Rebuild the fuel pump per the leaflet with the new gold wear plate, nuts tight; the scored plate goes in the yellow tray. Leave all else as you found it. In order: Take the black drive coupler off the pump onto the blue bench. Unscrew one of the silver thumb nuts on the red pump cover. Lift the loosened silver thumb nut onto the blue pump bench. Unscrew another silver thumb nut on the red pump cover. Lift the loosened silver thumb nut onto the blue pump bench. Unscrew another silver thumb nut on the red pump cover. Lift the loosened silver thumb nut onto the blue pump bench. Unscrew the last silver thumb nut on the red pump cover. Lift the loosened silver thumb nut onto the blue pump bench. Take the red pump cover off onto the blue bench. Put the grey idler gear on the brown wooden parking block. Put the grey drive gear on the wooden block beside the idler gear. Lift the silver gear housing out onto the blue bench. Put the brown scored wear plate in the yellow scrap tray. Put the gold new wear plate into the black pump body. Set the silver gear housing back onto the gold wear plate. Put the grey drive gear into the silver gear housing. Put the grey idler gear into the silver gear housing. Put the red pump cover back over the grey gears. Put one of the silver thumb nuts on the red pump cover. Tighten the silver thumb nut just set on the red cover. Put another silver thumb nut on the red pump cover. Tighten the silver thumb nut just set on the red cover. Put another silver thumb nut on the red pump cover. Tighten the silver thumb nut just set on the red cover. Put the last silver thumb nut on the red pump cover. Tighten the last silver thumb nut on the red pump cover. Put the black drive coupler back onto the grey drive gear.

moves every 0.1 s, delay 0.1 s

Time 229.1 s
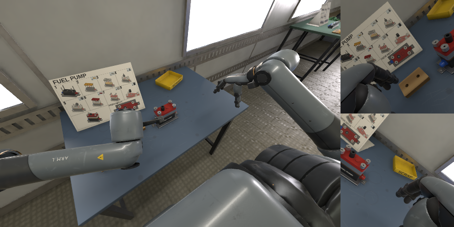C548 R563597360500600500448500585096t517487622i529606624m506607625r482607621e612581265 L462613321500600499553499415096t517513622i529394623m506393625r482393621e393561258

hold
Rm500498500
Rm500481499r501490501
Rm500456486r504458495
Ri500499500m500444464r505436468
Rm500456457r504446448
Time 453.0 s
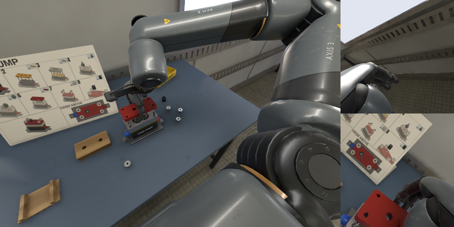C548 R469582330500600500446500584052t517513624i527582625m506582624r486543556e570517325 L343571211500600499598500478096t517513622i529394623m506393625r482393621e410578148

R500502500
R500506499499500500500
R500507499
R500506500
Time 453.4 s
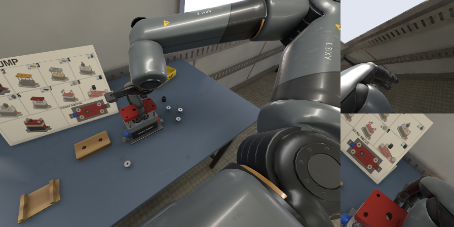C548 R469584330500600499446501584052t517513624i527582625m506582624r486543556e570518326 L343571211500600499598500478096t517513622i529394623m506393625r482393621e410578148

R500505500
R500505499
R500505499e499498500
R501505500e499498499
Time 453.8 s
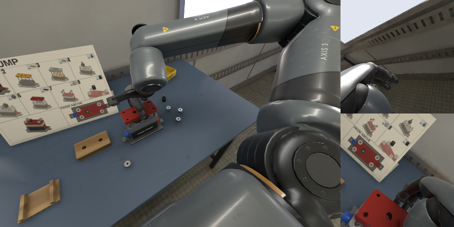C548 R469587330500600499446501584052t517513624i527582625m506582624r486543556e569518326 L343571211500600499598500478096t517513622i529394623m506393625r482393621e410578148

R500505500
R500507500
R500507500
R500506500
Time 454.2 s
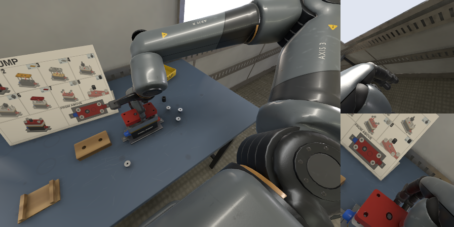C548 R469589330500600498446501584052t517513624i527582624m506582624r486543556e568518327 L343571211500600499598500478096t517513622i529394623m506393625r482393621e409578148

R500505500
R500506500t502520497i499489499m500491499
R500505500t500507500i500496500m500497500
R500503500t500499500i500501500m500501500
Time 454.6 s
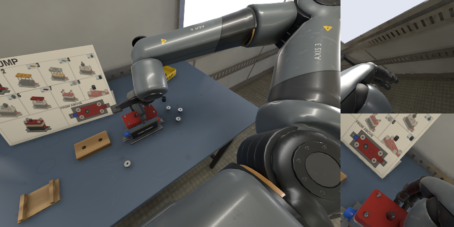C548 R469592330500600499446501584052t517513624i527582624m506582624r486543556e568519327 L343571211500600499598500478096t517513622i529394623m506393625r482393621e409578148

R500501500500499500500t500499500i500501500m500501500
Rt500499500i500502500m500502500
Rt500498500i500502500m500502500
Rt500493500i501506500m500506500r500499502
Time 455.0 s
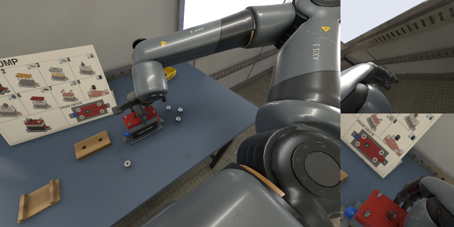C548 R469593330500600499445501583057t517511624i527584625m506584625r486543556e568519327 L343571211500600499598500478096t517513622i529394623m506393625r482393621e409578148

Rt500492500i501507500m500506500r500499505
Rt500495500i500504500m500504500r500499506
R501499500m500501500r500499505
R500494500r500499505
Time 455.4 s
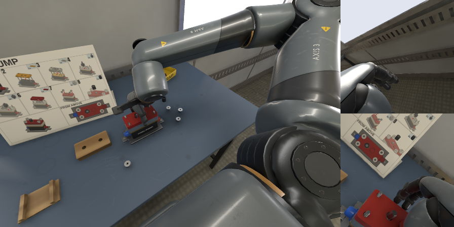C548 R469593330500600499445501583070t516504624i528590625m506590625r487542560e568519327 L343571211500600499598500478096t517513622i529394623m506393625r482393621e410578148

R500488500r500499504
R500483500r500499504
R500481500
R500484500
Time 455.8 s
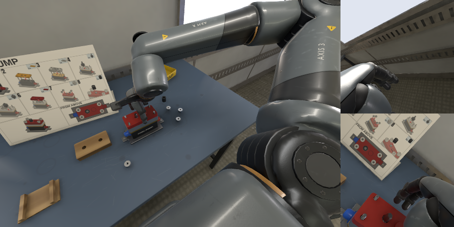C548 R469589330500600499445501583069t516504624i527590625m506590625r487541565e569518326 L343571211500600499598500478096t517513622i529394623m506393625r482393621e410578148

R500489499
hold
R500499500
hold
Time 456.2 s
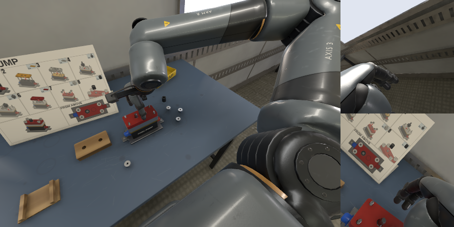C548 R469584330500600499445501583069t516504624i527590625m506590625r487540567e570517325 L343571211500600499598500478096t517513622i529394623m506393625r482393621e410578148

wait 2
Rt500499500i500502501m500495499
Rt500493500i500507501m500478491
Rt500488499i501512500m500459470
Rt500485498i501513498m500461456
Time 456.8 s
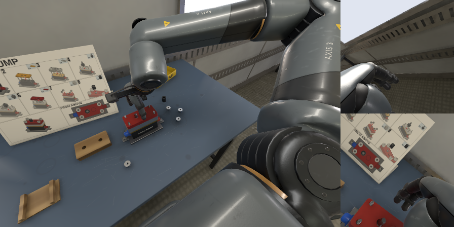C548 R469584330500600499445501583069t516502624i528593625m506583623r487540567e570517325 L343571211500600499598500478096t517513622i529394623m506393625r482393621e410578148

Rt501489498m500477461
hold
Rm500499492
hold
